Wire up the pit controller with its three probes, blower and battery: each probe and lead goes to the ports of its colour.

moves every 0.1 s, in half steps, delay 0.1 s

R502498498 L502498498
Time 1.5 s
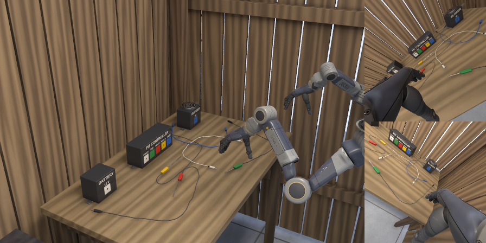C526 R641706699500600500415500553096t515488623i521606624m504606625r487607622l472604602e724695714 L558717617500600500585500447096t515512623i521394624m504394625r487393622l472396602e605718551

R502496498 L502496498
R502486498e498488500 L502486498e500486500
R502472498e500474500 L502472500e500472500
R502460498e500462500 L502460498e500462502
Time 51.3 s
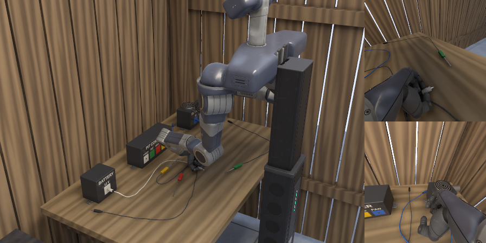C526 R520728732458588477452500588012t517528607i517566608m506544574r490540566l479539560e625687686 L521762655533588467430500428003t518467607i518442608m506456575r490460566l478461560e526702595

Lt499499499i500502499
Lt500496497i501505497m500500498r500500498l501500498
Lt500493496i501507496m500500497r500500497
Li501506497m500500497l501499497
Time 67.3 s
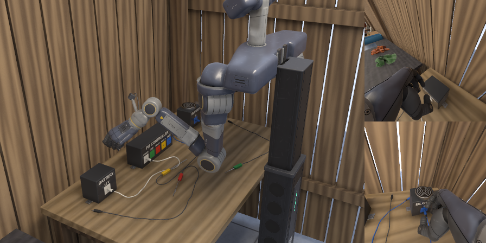C526 R527722751451587492463487592012t517528607i517566608m506544574r490540566l479539560e632655707 L433701608474588539583500556011t518472606i518434608m506456574r491460566l479461560e529705587

R446484544499522506500e456572502
R450490539495524507500e449574497
R455500533490524505500e445576491
R462512526484526504500e442578486
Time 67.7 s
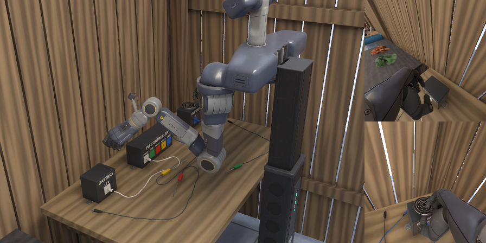C526 R517721760447585497478489597012t517528607i517566608m506544574r490540566l479539560e624666708 L433701608474588539583500556011t518472606i518434608m506456574r491460566l479461560e529705587

R469522515482524502500e439576478
R476524502487510493500e441570472
R480518496498490484500e445558471
R483514492508478481500e451548473
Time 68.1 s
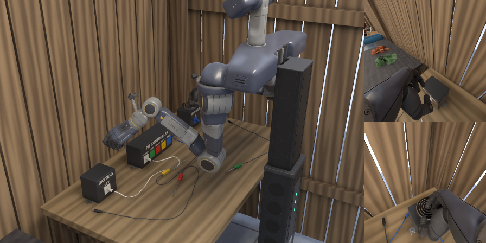C526 R510726763449586493488501599012t517528607i517566608m506544574r490540566l479539560e611682703 L433701608474588539583500556011t518472606i518434608m506456574r491460566l479461560e529705587

R489516487512472481500e457542472
R496522484510470479500e459540468
R502530480508468477500e458536466
R506538475506466477500e460534462
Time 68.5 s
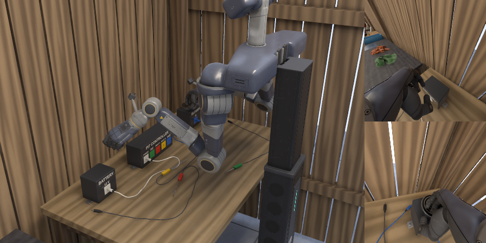C526 R509731760465593490467498595012t517528607i517566608m506544574r490540566l479539560e602692697 L434701608474588539583500556011t518472606i518434608m506456574r491460566l479461560e529705587

R508536477504472483500e458534458
R505524489499494494500e458532458
R503508510497522506500e458528460
R509496529495540515500i499498503e460522464
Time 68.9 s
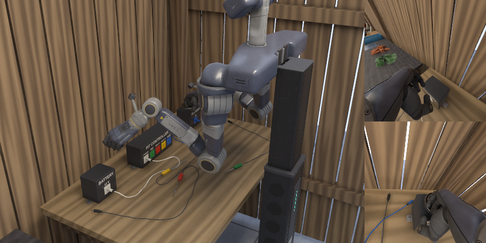C526 R509733759470595491460496592011t517528607i518565606m506544574r490540566l479539560e590701686 L433701608474588539583500556011t518472606i518434608m506456574r491460566l479461560e529705587

R522488538496546517500e465518467
R532486537496546517500i499501503e469514469
R541488532496546517500i499500501e473512467
R551492525497546514500i500500499e475510466
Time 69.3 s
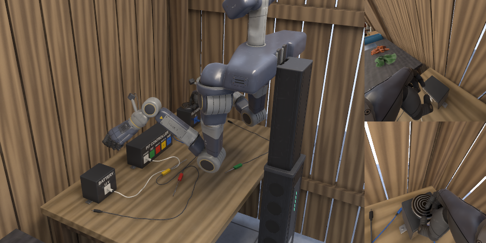C526 R514731767459591498490497599012t517528607i517566609m506544574r490540566l479539560e585704680 L433701609474588539583500556011t518472606i518434608m506456574r491460566l479461560e529705587

R558502520497544510500e479510466
R564510518497542508500e483508468
R570514513497542506500e485508469
R575518509496540504500e489506469
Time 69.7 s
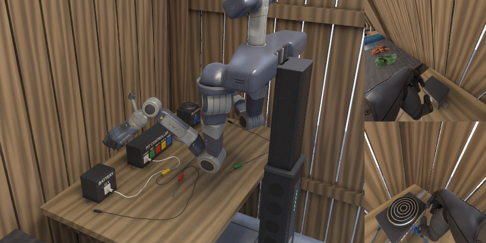C526 R527732772453588511523500597012t517528607i517565608m506544574r490540566l479539560e580706673 L433701608474588539583500556011t518472606i518434608m506456574r491460566l479461560e529705587

R577522504496538504500e491506471
R578520500498536502500e493504473
R578518496500534498500e495504474
R576518494500530498500e498502476
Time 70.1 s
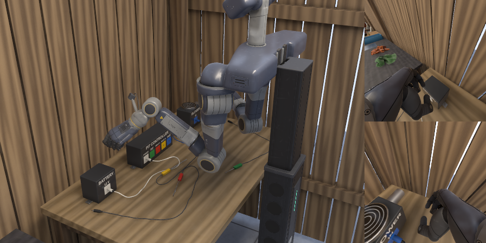C526 R545737773456587522550503587012t517528607i517565608m506544574r490540566l479539560e578707666 L433701608474588539583500556011t518472606i518434608m506456574r491460566l479461560e529705587

R572518493500528498500e498502480
R567516491500526498500e500502482
R561512492500524496500e501502486
R557510490500520496500e501502488
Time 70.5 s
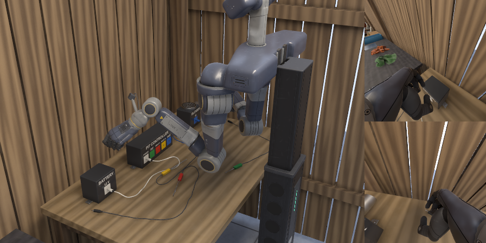C526 R562742772464588531569502573012t517528607i517565608m506544574r490540566l479539560e578708660 L433701608474588539583500556011t518472606i518434608m506456574r491460566l479461560e529705587

R549506491502516498500e501500488
R541504492502514498500e501500490
R533504493500512498500
R523504494500508498500
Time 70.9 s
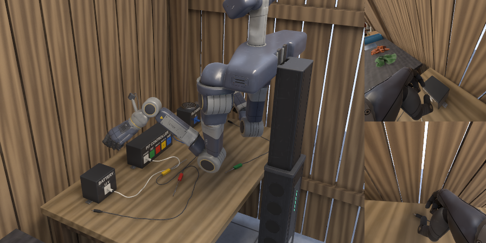C526 R571743771468588535576501565012t517528607i517565608m506544574r490540566l479539560e579708658 L433701608474588539583500556011t518472606i518434608m506456574r491460566l479461560e529705587

R516500494502504498500
hold
hold
R502504498
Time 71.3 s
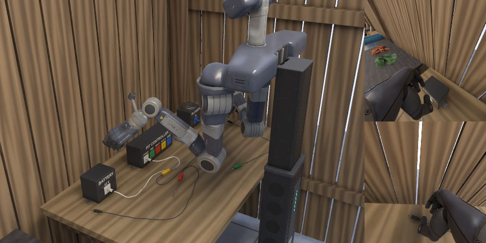C526 R574743771470588537577500563012t517528607i517565608m506544574r490540566l479539560e579708657 L433701608474588539583500556011t518472606i518434608m506456574r491460566l479461560e529705587

R502524498
R502542498
R500546498
R500540498
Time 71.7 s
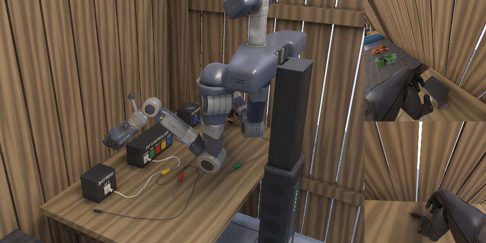C526 R574750771470588536577500563012t517528607i517565608m506544574r490540566l479539560e580708656 L433701608474588539583500556011t518472606i518434608m506456574r491460566l479461560e529705587

R500524498
hold
R502498498
hold
R500500500
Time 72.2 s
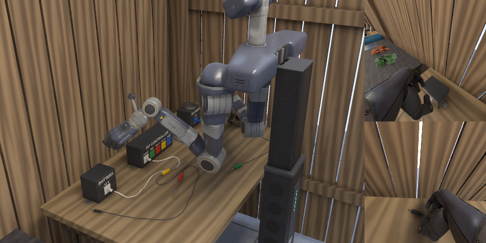C526 R573754771470588537577500563012t517528607i517565608m506544574r490540566l479539560e580708656 L433701608474588539583500556011t518472606i518434608m506456574r491460566l479461560e529705587

R495508511
R488518521500502500500
R486526521
R490528517
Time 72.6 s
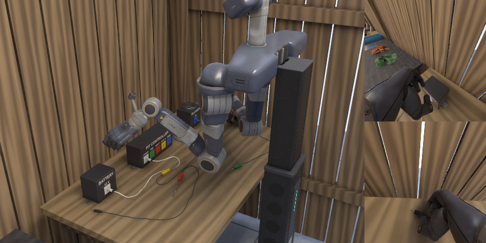C526 R571758774471588537578500563012t517528607i517565608m506544574r490540566l479539560e577708661 L433701608474588539583500556011t518472606i518434608m506456574r491460566l479461560e529705587

R495524509500500500500
R496518502
hold
hold
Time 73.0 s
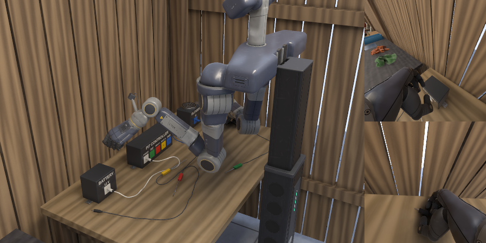C526 R570762776471588537578500563011t517528606i517565608m506544574r490540566l479539560e576707663 L434701608474588539583500556011t518472606i518434608m506456574r491460566l479461560e529705587

hold
Rt500504500i501496500
Rt500505500i501495500
Ri501495500
Ri500495500
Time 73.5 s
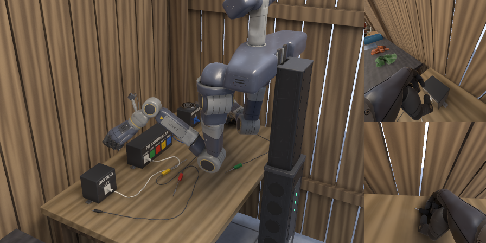C526 R570762776471588536578500563005t518532606i518561608m506544574r490540566l479539560e576707663 L433701608474588539583500556011t518472606i518434608m506456574r491460566l479461560e529705587

Ri500495500
Rt499502500i500495500
Rt500503500i500499500
Rt500501499i500498499
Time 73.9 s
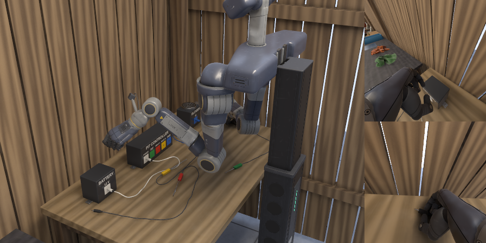C526 R570762776471588537578500563002t518534607i518557608m506544574r490540566l479539560e576707663 L433701608474588539583500556011t518472606i518434608m506456574r491460566l479461560e529705587

Rt500503497i501496497m500500497r500501498l500500498
Rt500504497i501494497r500500497
Rt500502499i500497499m500500497r500500497l501500497
Rm500500497r500500497
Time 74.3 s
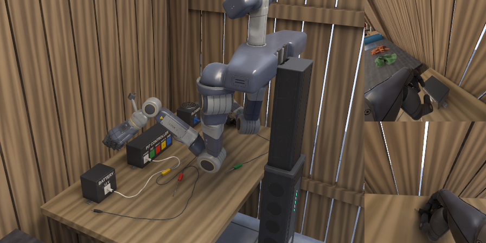C526 R570762776471588536578500563001t518534605i519556607m507544571r490540563l479539557e576707663 L433701608474588539583500556011t518472606i518434608m506456574r491460566l479461560e529705587

Rm500500497r500500497l500500498
Rm500500497r500500497l500500498
Rm500500497r500501498l500500498
R502496500t500502499i500496498l500501498
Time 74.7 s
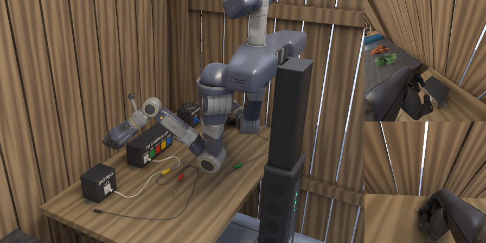C526 R570762776471588537578500563001t518534606i519557608m507544568r490540560l479539555e576707663 L433701608474588539583500556011t518472606i518434608m506456574r491460566l479461560e529705587

R500476498t501503499i501496498m500500498r500501498
R497450494t500504499i501495498m500501498l500501498
R488428481500498500500r499501498
R477414470
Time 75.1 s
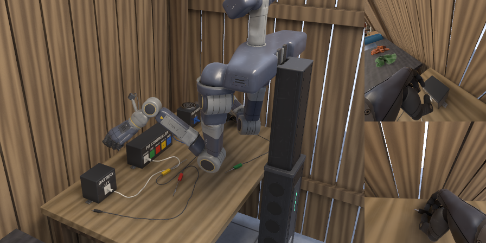C526 R570755775471588536578500563001t518534606i519556608m507545565r490541558l478541553e576708662 L433701608474588539583500556011t518472606i518434608m506456574r491460566l479461560e529705587

R470408463500498500500t501505498m500500499l500501499
R466410457500496500500t501506497i501494497r500501499
R456424444500494500500t501507497m500500498
R445442433500494500500t501508496i501493496r500501499l500500499
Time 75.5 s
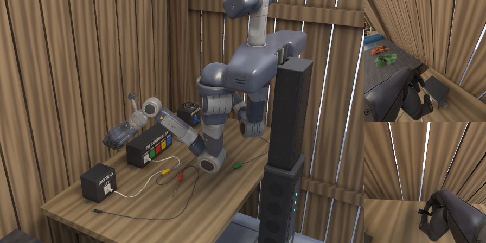C526 R561734765470588536576500565001t518534606i519556608m507545564r490542557l478542552e580708655 L433701608474588539583500556011t518472606i518434608m506456574r491460566l479461560e529705587

R440456426500494500500i501492496
R436464422500494500500t501509495i502491495
R434468420498494500500
R434470420498492500500t501510495
